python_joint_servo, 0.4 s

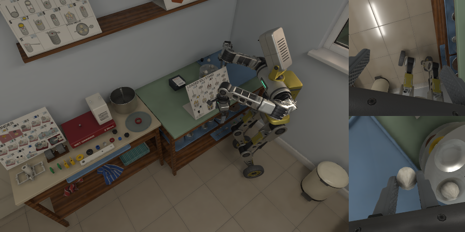R joints 114 -6 100 122 -107 -72 -23, 244 -474 982, 0 0 -100, 100 3 0, 29. L joints 132 34 -117 74 -58 99 -146, 490 231 1166, 0 0 -100, 0 -100 0, 110. Torso joints 403. Base. Camera 839 1038 2154, -6 -64 -76, -99 12 -3
right.servo_j([1.986, -0.113, 1.743, 2.131, -1.868, -1.254, -0.397])
right.gripper.move(0.029)
left.servo_j([2.304, 0.602, -2.039, 1.298, -1.006, 1.722, -2.544])
left.gripper.move(0.110)
torso.move(0.403)
base.move(0.000, 0.000, 0.000)

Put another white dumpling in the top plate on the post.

right.servo_j([1.901, -0.179, 1.804, 1.926, -1.828, -1.303, 0.093])
right.gripper.move(0.027)
left.servo_j([2.304, 0.603, -2.039, 1.299, -1.006, 1.722, -2.544])
